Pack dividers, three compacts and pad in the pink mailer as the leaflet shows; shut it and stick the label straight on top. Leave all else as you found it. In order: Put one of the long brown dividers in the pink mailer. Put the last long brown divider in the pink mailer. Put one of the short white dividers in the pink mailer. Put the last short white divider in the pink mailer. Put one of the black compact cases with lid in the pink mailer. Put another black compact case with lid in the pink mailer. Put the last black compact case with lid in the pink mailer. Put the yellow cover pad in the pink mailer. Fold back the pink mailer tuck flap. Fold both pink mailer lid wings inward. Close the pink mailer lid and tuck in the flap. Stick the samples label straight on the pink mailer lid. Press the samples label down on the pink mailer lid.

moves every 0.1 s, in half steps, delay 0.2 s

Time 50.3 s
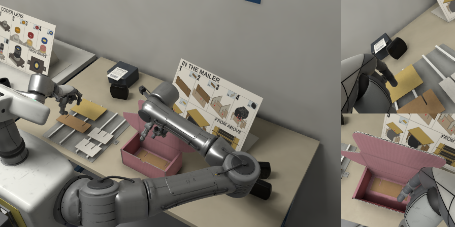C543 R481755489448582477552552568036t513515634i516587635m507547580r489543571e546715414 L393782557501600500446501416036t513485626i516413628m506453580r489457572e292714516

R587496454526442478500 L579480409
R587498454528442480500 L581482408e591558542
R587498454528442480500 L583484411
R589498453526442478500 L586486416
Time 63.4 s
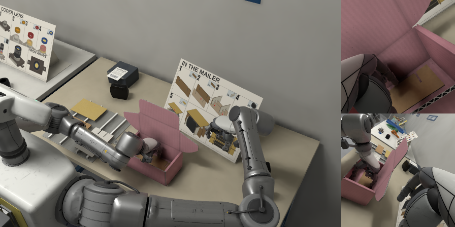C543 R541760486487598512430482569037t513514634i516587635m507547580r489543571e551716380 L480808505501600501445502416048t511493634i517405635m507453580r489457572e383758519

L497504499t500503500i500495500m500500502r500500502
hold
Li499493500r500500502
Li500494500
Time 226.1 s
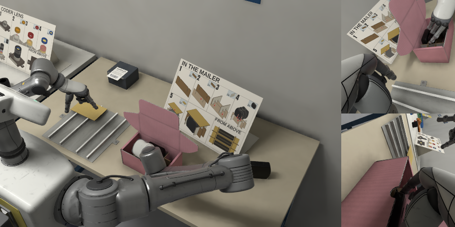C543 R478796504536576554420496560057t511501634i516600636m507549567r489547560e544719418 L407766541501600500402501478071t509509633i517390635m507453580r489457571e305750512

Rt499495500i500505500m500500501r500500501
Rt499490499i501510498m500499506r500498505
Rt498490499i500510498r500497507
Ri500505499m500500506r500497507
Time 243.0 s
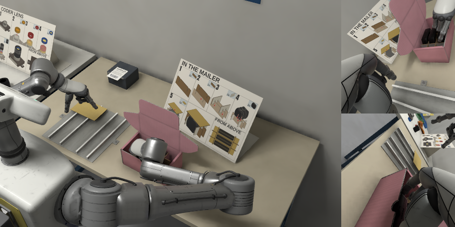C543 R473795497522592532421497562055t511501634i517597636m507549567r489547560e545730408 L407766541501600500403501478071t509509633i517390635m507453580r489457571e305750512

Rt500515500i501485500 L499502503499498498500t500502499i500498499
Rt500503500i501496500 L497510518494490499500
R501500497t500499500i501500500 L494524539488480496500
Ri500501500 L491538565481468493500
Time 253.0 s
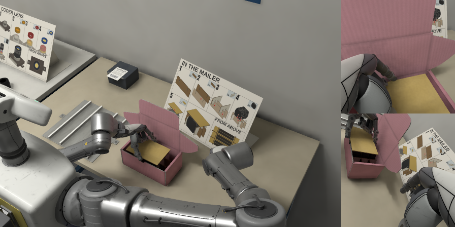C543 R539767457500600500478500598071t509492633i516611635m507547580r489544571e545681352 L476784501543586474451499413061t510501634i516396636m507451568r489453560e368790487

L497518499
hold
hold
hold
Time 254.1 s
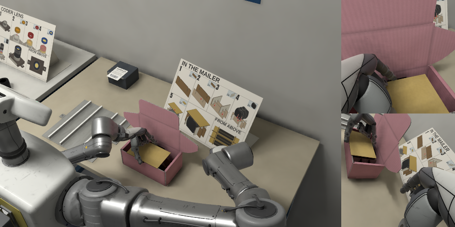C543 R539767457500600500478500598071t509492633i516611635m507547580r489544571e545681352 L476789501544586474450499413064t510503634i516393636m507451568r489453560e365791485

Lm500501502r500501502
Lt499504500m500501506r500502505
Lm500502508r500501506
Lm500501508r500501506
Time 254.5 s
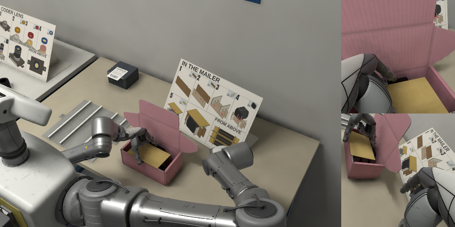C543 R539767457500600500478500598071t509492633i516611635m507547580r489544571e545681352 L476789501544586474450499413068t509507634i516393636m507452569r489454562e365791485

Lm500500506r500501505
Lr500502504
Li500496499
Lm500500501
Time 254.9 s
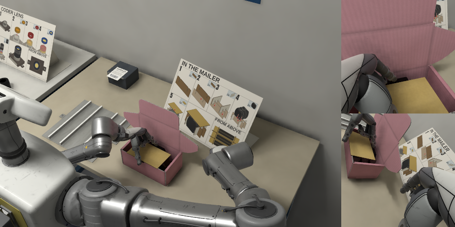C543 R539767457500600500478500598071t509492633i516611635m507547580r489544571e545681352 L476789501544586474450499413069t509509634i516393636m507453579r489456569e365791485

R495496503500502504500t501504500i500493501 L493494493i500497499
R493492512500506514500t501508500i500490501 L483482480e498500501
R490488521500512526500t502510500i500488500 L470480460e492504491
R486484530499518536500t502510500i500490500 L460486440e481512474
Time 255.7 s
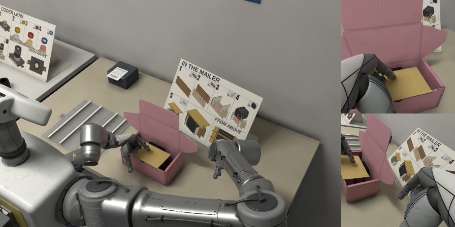C543 R535763464470595503494495600045t512508634i516591635m507547580r489544571e547681357 L467786487544586474451499413071t509508634i516389635m507453580r489457571e361794480

R476480548507526560500t502510500i500489500 L475512464e479508475
R475482547509526558500t501509500i500495500e512556519 L492510491e491500494
R475482547513526558500t501507501i500496500e510576505 L504506510
R472484546516528559500t500501500i501494499r500500499e508594497 L508502516
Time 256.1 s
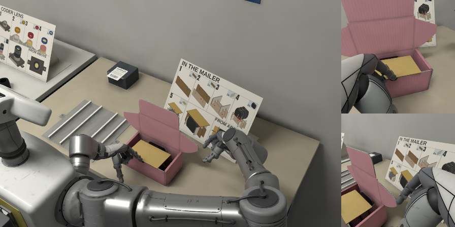C543 R529758475435575514515494599026t514520634i516578635m507547580r489544571e549686364 L461787478544586474451499413071t509508634i516389635m507453580r489457571e355797472

R472484546519528556500t500497500i500499500r500499500e501610490 L509504514e507500507
R470484545521528555500t500500499i499500500r500499500e494628487 L503506508e503500505
R470484543522526553500t500504500i500498500r500500501e485634488 L497506499e498498501
R470488538522526550500t501513498i501489498m500500498r500501498e477636491 L493506493
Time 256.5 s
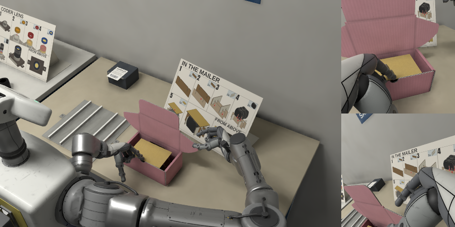C543 R523754486416541535536494593022t514522634i517575635m507547580r489543571e551704364 L463788480544586474450499413071t509508634i516389635m507453580r489457571e356796473

R474488531518522543500t500501500i500501500m500501501r500501500e473620496 L493504493
R479492523513516532500e474596500 L495502496
R486494516510510520500t499495501e481564503
R491496508505506508500e489534502
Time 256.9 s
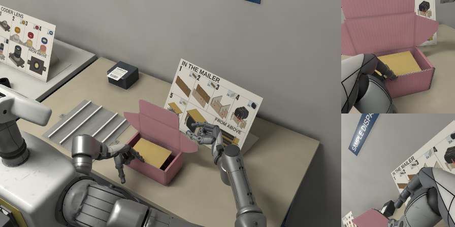C543 R518750495415507552552497585015t515529633i517572635m507547579r489544571e547729362 L462790480544586474450499413071t509508634i516389635m507453580r489457571e354797473

hold
hold
hold
hold
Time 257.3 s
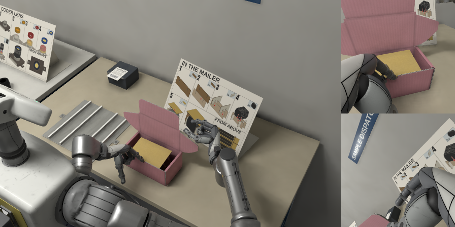C543 R518749496417500555555498583020t514525634i516576635m507548581r489544571e545737362 L462790479544586474450499413071t509508634i516389635m507453580r489457571e354797473

hold
R494498502
hold
hold
hold
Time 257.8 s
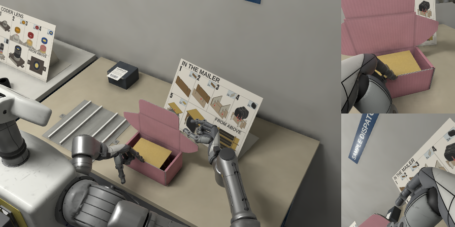C543 R517749497417500555555498583020t514525634i516576635m507548581r489544571e545737362 L462790479544586474450499413071t509508634i516389635m507453580r489457571e354797473

L497500495
L496500493
L498500497
L502500503
L504500510
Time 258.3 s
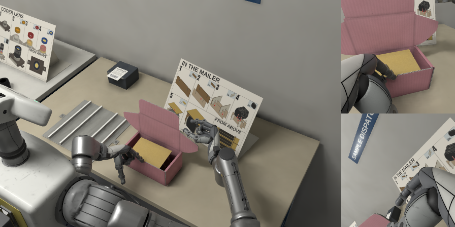C543 R517749497417500555555498583020t514525634i516576635m507548581r489544571e545737362 L462790479544586474450499413071t509508634i516389635m507453580r489457571e354797472

L505498511
L505498511
L504498510
hold
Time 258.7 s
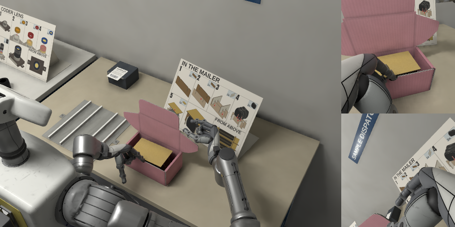C543 R517749497417500555555498583020t514525634i516576635m507548581r489544571e545737362 L463790480544586474450499413071t509508634i516389635m507453580r489457571e355797473

L498498501
hold
hold
R479496511
R461496525t500506499i500495499m500499499r500500499
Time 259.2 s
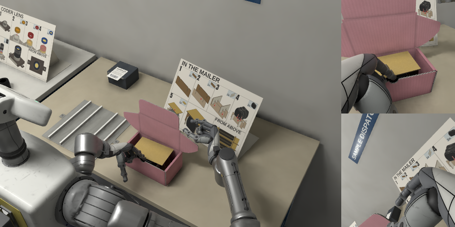C543 R517749497417500555555498583020t514525634i516576635m507548581r489544571e545737362 L464790482544586474450499413071t509508634i516389635m507453580r489457571e356796474

R451496531500498500500t500502500i500499500m500499500r500499500e503508534
R453498530t500503500i500498500
R455498526t500510498i501491498m500500498r500500498
R462496522t500501500i500499500m499500500r500501500
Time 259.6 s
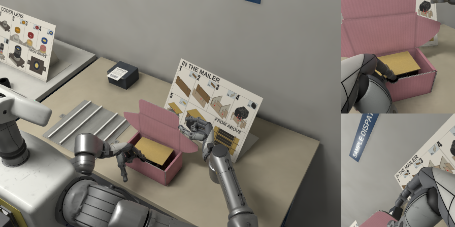C543 R511749501416500555555498584015t515529634i516573635m507547580r489544571e545737366 L464790482544586474450499413071t509508634i516389635m507453580r489457571e356796474

R477496512t499497501i499503501r500500501
R490498504
hold
Ri500501500
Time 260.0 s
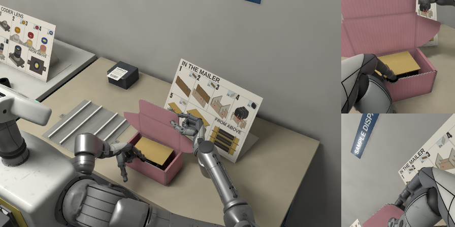C543 R504749505416500555555498584012t515531634i517571635m507547580r489544571e546736372 L464790482544586474450499413071t509508634i516389635m507453580r489457571e356796474

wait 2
Rt501505500i500496500
Rt501506500i500495500
Rt501506500i500495500
Rt501505500i500495500
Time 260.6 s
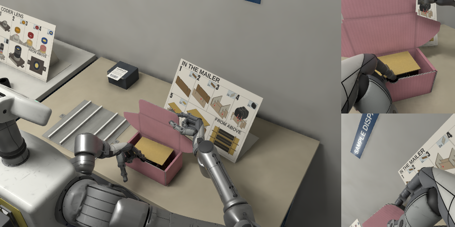C543 R504749505416500555555498584012t515531635i517572636m506547580r489543572e546736372 L464790482544586474450499413071t509508634i516389635m507453580r489457571e356796474

Rt501505500i500495500
Rt501505500i500494500
Rt501505500i501494500
Rt501505500i501494500
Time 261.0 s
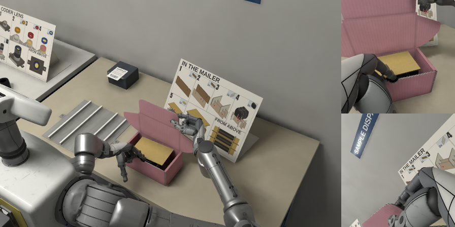C543 R504749505416500555555498584002t516537635i517565636m506547580r489543572e546736372 L464790482544586474450499413071t509508634i516389635m507453580r489457571e356796474

Rt501505500i501494500
Rt501505500i501494500
Rt500506498i501492497r500500499
Rt502518492i503481491m501500497r500500497
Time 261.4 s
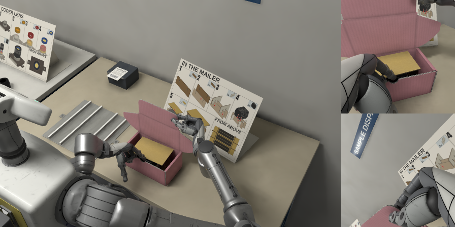C543 R504749505416500555555498584000t517543635i518559637m506547580r489543572e546736372 L464790482544586474450499413071t509508634i516389635m507453580r489457571e356796474

Rt503530485i505473485
Rt504533483i506472483m500500496r500500497
Rt504532484i506470483m500500497r500500497
Rt503531485i506469484m500500497r500500497
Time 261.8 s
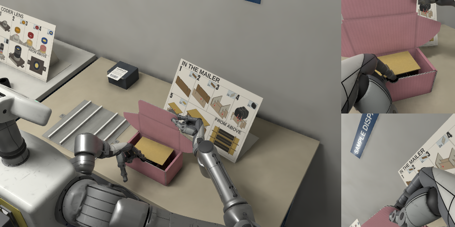C543 R504749505416500555555498584000t518544634i518557635m507547577r489543569e546736372 L464790482544586474450499413071t509508634i516389635m507453580r489457571e356796474

Rt503530485m500500497r500500497
Rt503531485m500500497r500501497
R497496499t503531485i506469483m500500497r500501497
Rt503531485m500500497r500501497
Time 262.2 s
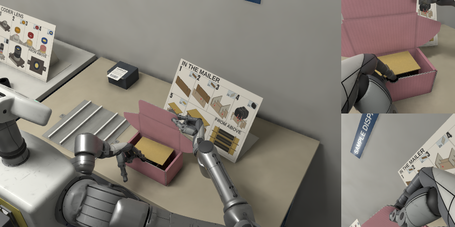C543 R504749505416500555555498584000t518544634i518557636m507547573r489543565e546736372 L464790482544586474450499413071t509508634i516389635m507453580r489457571e356796474

Rt503531485m500500497r500501498
Rt503531485m500501497r500501498
R496498498502500499500t503531485r500502499
R495498496510500494500t503531485m500501499
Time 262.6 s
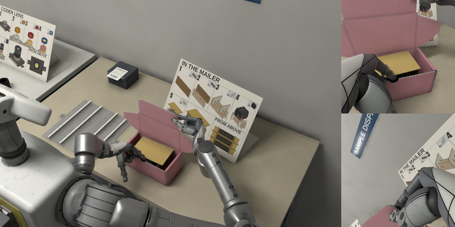C543 R504749505416500555555498584000t518544634i518557635m507547570r489545561e546736372 L464790482544586474450499413071t509508634i516389635m507453580r489457571e356796474

R491498494520500487500t503531485m500501499
R488498489532498480500t503531485e435628484
R486500485544500472500t503531485e401666490
R488504481551502468500t503531485e371678506
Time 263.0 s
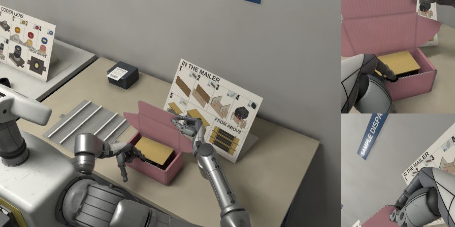C543 R503749505416500554554486583000t518544634i518557635m507549568r489547560e544742371 L464790482544586474450499413071t509508634i516389635m507453580r489457571e356796474

R488504481556500465500t503531485e359662528
R488508481557500464500t503531485e363632549
R487510483557500464500t503531485e384594560
R485514481554498458500t503530485
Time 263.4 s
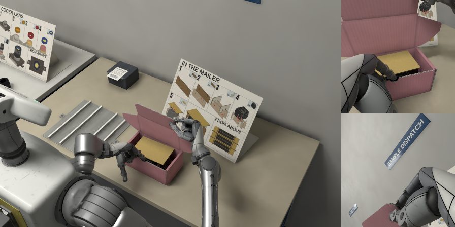C543 R501750501416502555545446571000t518544634i518558636m507549568r489547561e521775371 L464790482544586474450499413071t509508634i516389635m507453580r489457571e356796474

R485518481552496455500t503529486
R487522483550494452500t503528486i507466482
R489526486550492452500t503527486
R491528489547490451500t502527486e507492555
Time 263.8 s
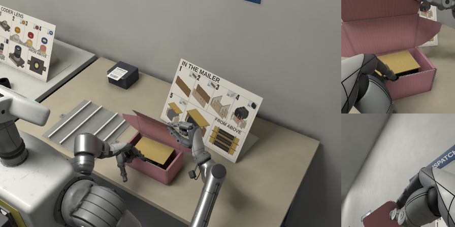C543 R499752497417506556523413544000t518546633i517560636m507549568r489547561e502789381 L464790482544586474450499413071t509508634i516389635m507453580r489457571e356796474

R490528492547488451500t502528486e519484552
R491532494542488450500t503528486
R493540497534488452500t503528486
R501552509517490463500t503529486
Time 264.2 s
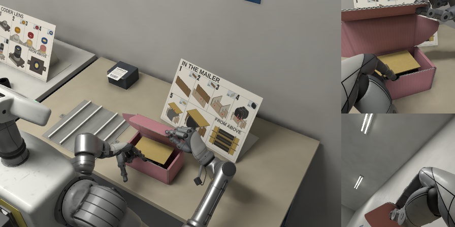C543 R497759494418515555490401512000t518546634i517559636m507549567r489547561e501789391 L464790482544586474450499413071t509508634i517389635m507453580r489457571e356796474

R506558517501494476500t503529485
R501526509t503530485
R491484494498500497500t503531485 Li499501500
R489456486496502512500t503532485i506470484
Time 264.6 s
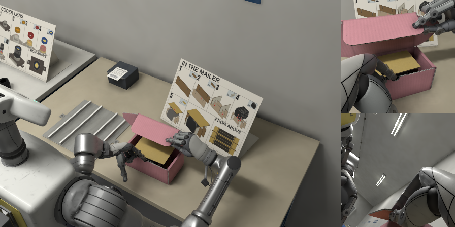C543 R498769496419527553469405500000t517543634i518557635m507549567r489547561e505785399 L464790482544586474450499413071t509508634i517389635m507453580r489457571e356796474

R491446489493504526500t503532485
R495454496489506528500t503533484
R497470499486506523500t503533484
R497484499490504514500t503532485
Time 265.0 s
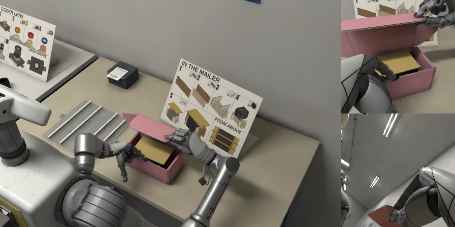C543 R497761494418520553479402504000t517543634i518556635m507549567r489547561e503787396 L464790482544586474450499413071t509508634i516390635m507453580r489457571e356796474

Rt503532484 Li500501500
Rt503532484 Li501500500
Rt503532484 Li500499500
Rt502524490i505476489 Li500499500
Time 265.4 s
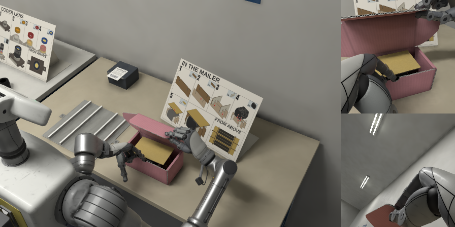C543 R497759494418516554488401511000t517544634i518557635m507549567r489547561e501788393 L464790482544586474450499413070t509508634i516391635m507453580r489457571e356796474

R497496499t500508497i501492497 L495492496
R499496498t500499500i500500499 L494486494
R501496497i500501500 L493482493
L494480494
Rt500499500 L492472498
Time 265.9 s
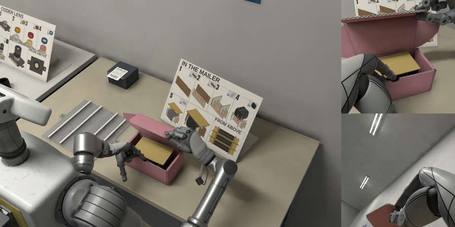C543 R497758494418516554488401511000t517542635i518559636m507549567r489547561e501788393 L464788481544586474450499413071t509508634i516390635m507453580r489457571e356796474

Rt500497499i500501499 L489468502
Rt499493500i499506499m500499503r500499503 L492476503
Rt499491500i499511499m500499505r500499506
Rt499490500i499515499m500499508r500499506 L497498499
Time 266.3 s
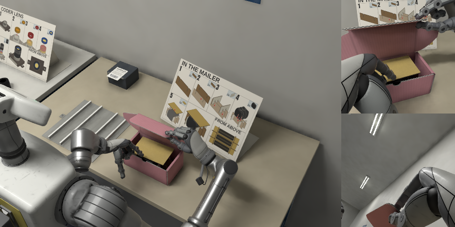C543 R498758494418516554487401511000t517540634i517560635m507549568r489547561e501788393 L462783481544586474450499413071t509508634i516390635m507453580r489457571e358796475

Ri499508500m500500505r500499506
Ri500502501m500501504r500498504
Rm500500502r500498503
R506496494i500498500m500500502r500499502 L492492503t500497500i500505501
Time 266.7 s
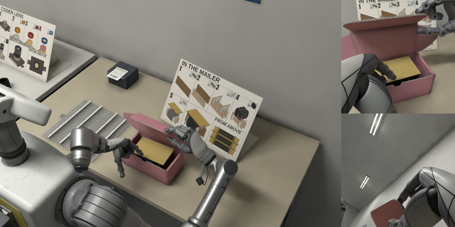C543 R498758494418516554487401511016t515529634i516575635m507548575r489545569e501788393 L462783481544586474450499413071t509508634i516390635m507453580r489457571e359796475

R525494479m500500502 L478476514t501494500i500509501
R545488467494502499500m500500502e532484475 L463466531498500497500t501491500i500511500e475490528
R557482459480508498500m499500502e545478448 L447468558495500489500t502490500i500510500e438488530
R561476454465516496500 L437476580491500482500t502490500i500510500e406486524
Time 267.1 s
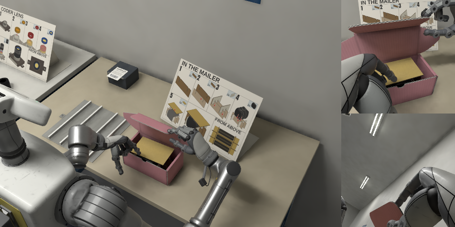C543 R501758492418517555487401511016t515529634i516573635m507548578r489543571e503788392 L459780483544586474450499413062t510503634i516397636m507453580r489457571e359795476

R560476452451524493500m500500501 L430480592488500477500t502490500i500510500
R556476457442528492500m500500501 L431482596488502477500t502490500i500510500
R552480467438528496500 L431484596488502477500t502489500i500510500
R546492483438528504500 L434486597487500475500t502489500i500511500
